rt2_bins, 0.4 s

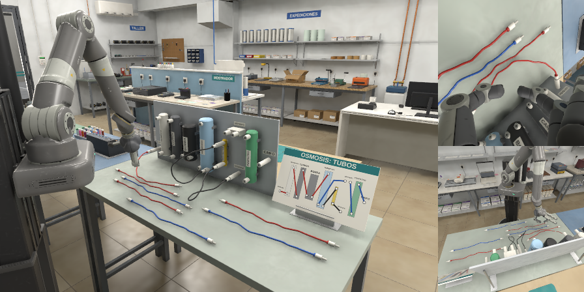R 335 456 139, 17 45 -88, 8 88 47, 23, tips 0 -25 157, 30 124 157, 0 22 160, -30 123 158. Base. Camera 232 -1011 670, 33 89 -31, 94 -35 -1

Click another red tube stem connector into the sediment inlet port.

0 181 77 104 80 112 69 216 128 128 128 128 128 128 128 128 128 128 128 128 128 128 128
